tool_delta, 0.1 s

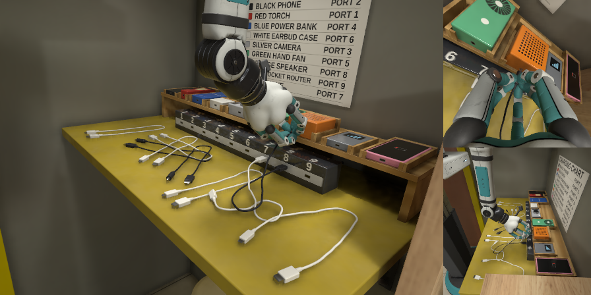R 163 186 648, 65 60 47, 40 25 -88, 9, tips 0 -13 144, 11 -4 143, 7 9 143, -6 12 144, -12 -5 144. Base. Camera 300, 2 34 94, 100 -5 0

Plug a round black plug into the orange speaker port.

R503499503501500499491t500502499i497502498m498498498r501495498l504502498 B500500500
